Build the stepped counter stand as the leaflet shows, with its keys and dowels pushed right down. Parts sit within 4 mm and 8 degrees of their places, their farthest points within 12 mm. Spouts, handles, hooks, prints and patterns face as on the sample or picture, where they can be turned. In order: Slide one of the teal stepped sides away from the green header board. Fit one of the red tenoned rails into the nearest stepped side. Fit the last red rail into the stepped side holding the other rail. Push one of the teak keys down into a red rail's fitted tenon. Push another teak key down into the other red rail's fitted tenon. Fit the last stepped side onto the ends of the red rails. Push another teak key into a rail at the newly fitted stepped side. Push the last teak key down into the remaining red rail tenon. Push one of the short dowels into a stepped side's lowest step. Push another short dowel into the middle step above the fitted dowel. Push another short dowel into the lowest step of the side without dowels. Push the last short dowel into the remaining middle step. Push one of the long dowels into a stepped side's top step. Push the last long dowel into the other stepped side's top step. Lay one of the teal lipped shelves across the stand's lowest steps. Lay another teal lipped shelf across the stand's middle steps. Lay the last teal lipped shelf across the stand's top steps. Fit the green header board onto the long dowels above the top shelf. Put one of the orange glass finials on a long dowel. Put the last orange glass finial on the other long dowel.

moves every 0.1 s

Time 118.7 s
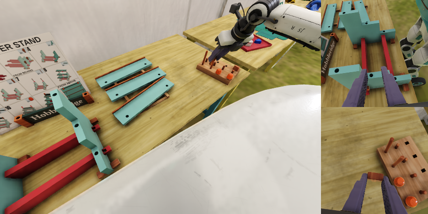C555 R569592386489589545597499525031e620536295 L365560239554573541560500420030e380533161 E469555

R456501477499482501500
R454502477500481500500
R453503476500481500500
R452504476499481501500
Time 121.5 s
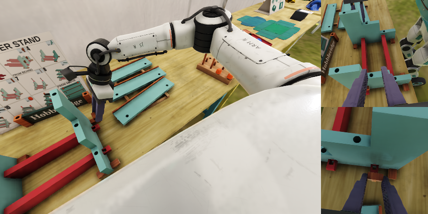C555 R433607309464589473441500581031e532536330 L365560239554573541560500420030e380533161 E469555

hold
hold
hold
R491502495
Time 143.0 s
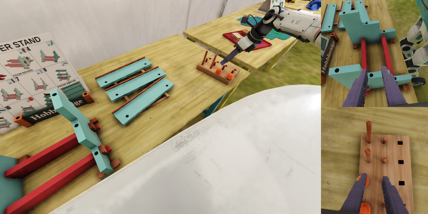C555 R599607403476592530580501560034e611534307 L365560239554573541560500420030e380534161 E469555

R523502519500507499500
R512501511
hold
hold
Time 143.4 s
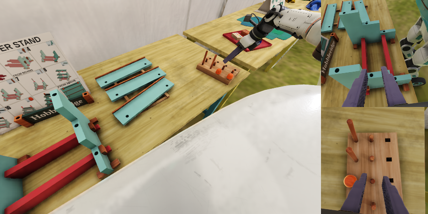C555 R603607407478593531582500557034e606534313 L365560239554573541560500420030e380533161 E469555

hold
hold
hold
R500500499
hold
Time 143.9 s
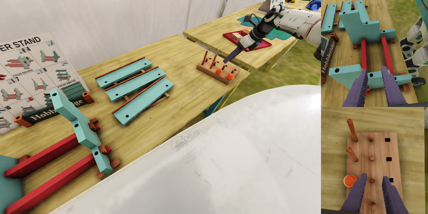C555 R603607407478593531582500557034e606534312 L365560239554573541560500420030e380533161 E469555

hold
hold
R499507499
R499514499
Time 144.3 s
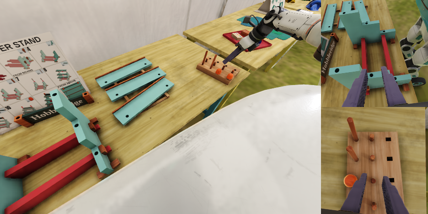C555 R603609406478593531582500557034e607534312 L365560239554573541560500420030e380533161 E469555

R500520499
R500523500
R500520500
R500514500
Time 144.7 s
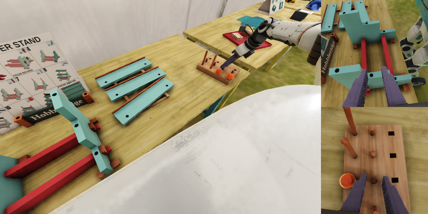C555 R603618406478593531582500557034e605537313 L365560239554573541560500420030e379533161 E469555

R500507500
hold
R500500500
R500500500500500500466
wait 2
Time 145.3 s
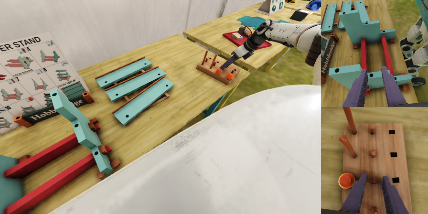C555 R603619406478593531582500557034e605537314 L365560239554573541560500420030e379533161 E469555

hold
hold
hold
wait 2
R500489500
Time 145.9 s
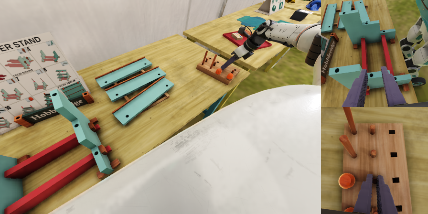C555 R603619406478593531582500557011e605537314 L365560239554573541560500420030e380533161 E469555

R499477499
R495468496500499500500
R489464491500497500500
R477468482500494500500
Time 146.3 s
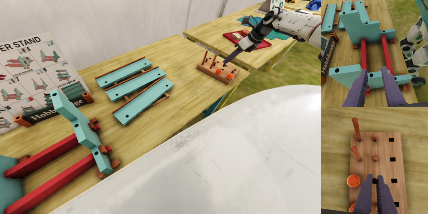C555 R600606404478593531581500559011e609534309 L365560239554573541560500420030e380533161 E469555

R467476474500492500500
R461484469500491500500
R458490468499491501500
R458494467499492501500
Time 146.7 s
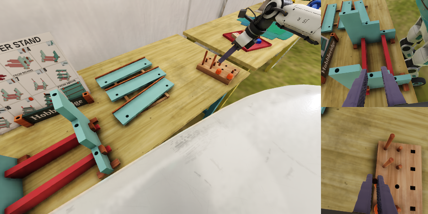C555 R584598392475593528573499569011e617536300 L365560239554573541560500420030e379533161 E469555

R458497466499492501500
R458499465499492501500
R458500465499492501500
R458501465499492500500
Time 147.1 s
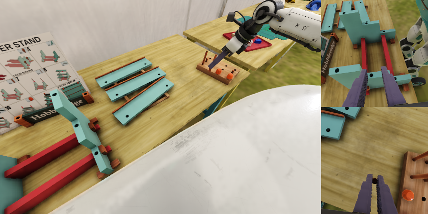C555 R566597377472593525565499576011e621537294 L365560239554573541560500420030e379533161 E469555

R458501465499493500500e501505497 Le500500499
R459502465499494501500
R459501466500494501500
R460502465499494500500
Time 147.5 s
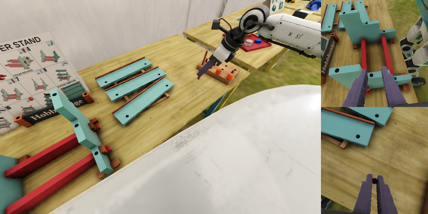C555 R547598362469593522557499582011e621538294 L365560239554573541560500420030e379533161 E469555

R460501465499494500500
R460502465499495501500
R460502465500495501500
R460501465500495501500
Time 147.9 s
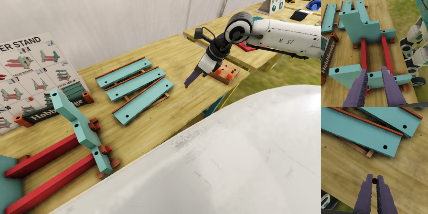C555 R530599347468593520550499586011e618536299 L365560239554573541560500420030e379533161 E469555

R460501465500496500500
R460501465500497500500
R460501465499497501500e473484527
R460501465499497501500e468481529
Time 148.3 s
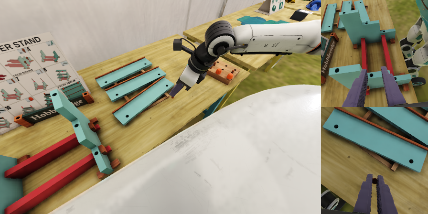C555 R512599332467593518546499589011e608531310 L365560239554573541560500420030e379533161 E469555

R460500465500497500500
R461501465500497500500
R461501465
R460501465499498501500e444486524
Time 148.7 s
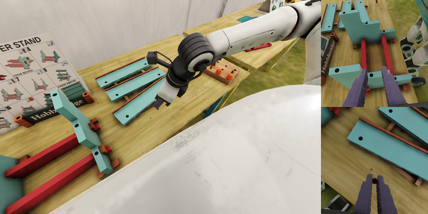C555 R494600317467593517542499591011e588524324 L365561239554573541560500420030e380533161 E469555

R460501465e441486520
R461501465500499501500e436490514
R461501464500499501500e435493509
R460501464e434496503
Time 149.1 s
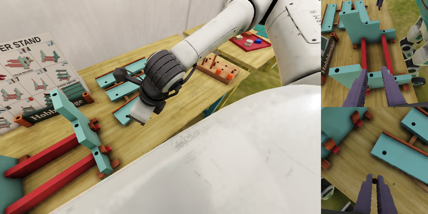C555 R477600302466593516541499591011e560518331 L365560239554573541560500420030e380533161 E469555

R461501465499499500500e435497496
R461501464
R462501464500499501500
R463501464
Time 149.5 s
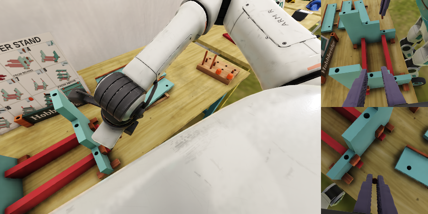C555 R459601286466593516540499592011e532518328 L365560239554573541560500420030e380533161 E469555

R465500464e450502480
R472500470e462500482
R481499479e475500486
R491500490e489500493
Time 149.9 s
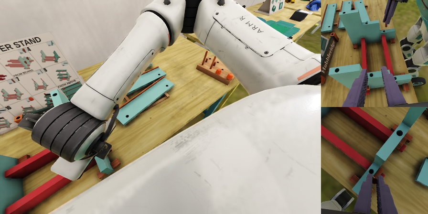C555 R447601273466593516540499592011e514519321 L365561239554573541560500420030e380533161 E469555

R497500497
hold
hold
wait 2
R500500501
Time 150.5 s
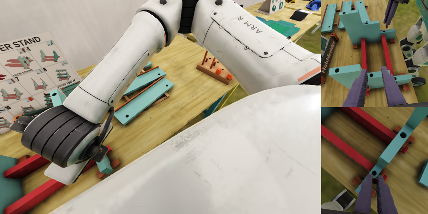C555 R446600273465592515539500592011e513518320 L365560239554573541560500420030e379533161 E469555

R500500502
hold
hold
hold
R493502502
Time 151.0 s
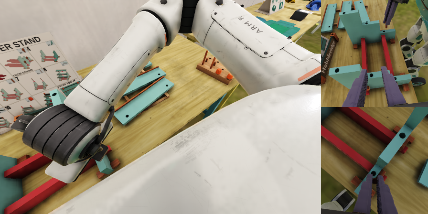C555 R446600273465592515539500592011e514518320 L365560239554573541560500420030e379533161 E469555

R487504504
R488507504
R493510502
R497511500
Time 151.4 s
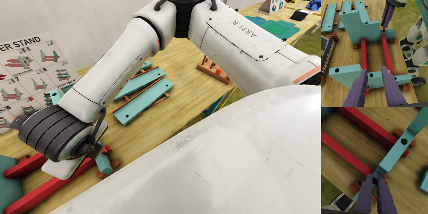C555 R441603275466593515539499592011e511521319 L365560239554573541560500420030e380533161 E469555

R499511500
R500512500
R501514500
R502515501
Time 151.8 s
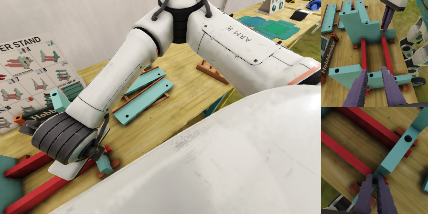C555 R441608275465592516540500592011e510523319 L365560239554573541560500420030e379533161 E469555

R502514501
R502510501
hold
hold
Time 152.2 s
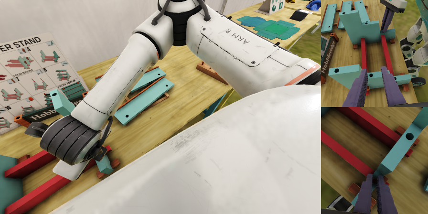C555 R441609275464592516539500592011e510525320 L365560239554573542560501420030e379533161 E469555

R501505500
R501501500499500498513
R500500500
R501500500500500499500
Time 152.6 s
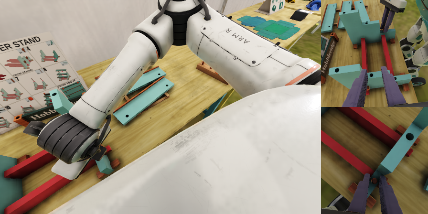C555 R441609275465593515539500592024e511524320 L365560239554573541560500420030e379533161 E469555

R500499500
R500499500
hold
hold
R500489500
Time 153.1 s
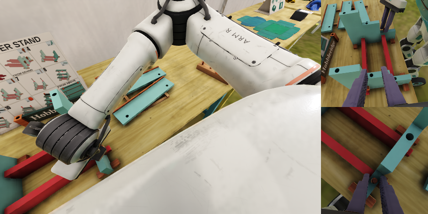C555 R441609275465593515539500592024e510524320 L365560239554573541560500420030e379533161 E469555

R501479501
R508479506500502500500e510484503
R516485513500504499511
R527489522499506499500
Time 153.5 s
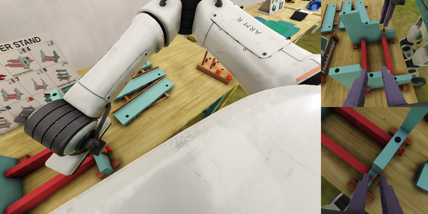C555 R445601277466593516542499591024e515519321 L365560239554573541560500420030e380533161 E469555

R537491529499507499500
R542492533499507499500
R543494533500508498500e550493516
R543496533500508498500e551494511
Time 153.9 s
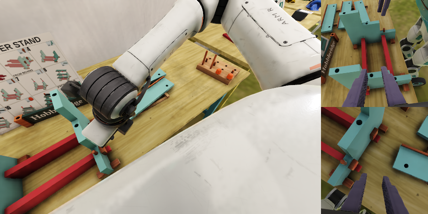C555 R462597291469593518552500586035e536516329 L365560239554573541560500420030e379533161 E469555

R542496533499507498500e555497508
R543497533499507498500
R543498534500507498500
R543499533500507498500
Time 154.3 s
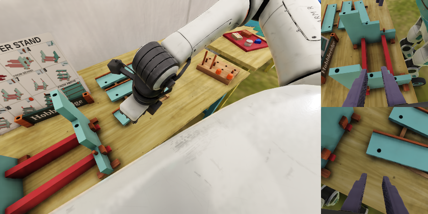C555 R481596305473594520560500580035e562517331 L365561239554573541560500420030e379533161 E469555

R542499533499507498500
R542499534499508498500e557508485
R543500534500508498500e555510481
R543501533500507498500e553512477
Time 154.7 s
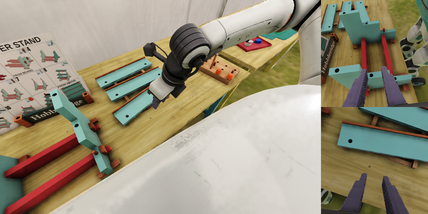C555 R500596319477595522569500572035e588522324 L365561239555573541560500420030e380533161 E469555

R543502533499507498500
R543502533499508498500
R543503533499508499500
R543503533500507499500
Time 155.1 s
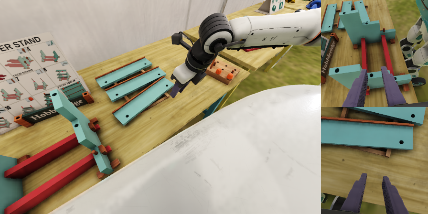C555 R519596333481596522576501564035e607529311 L365560239554573542560500420030e380533161 E469555

R543504533500507498500
R543505532499508498500
R543506532499508499500
R543505532499507499500
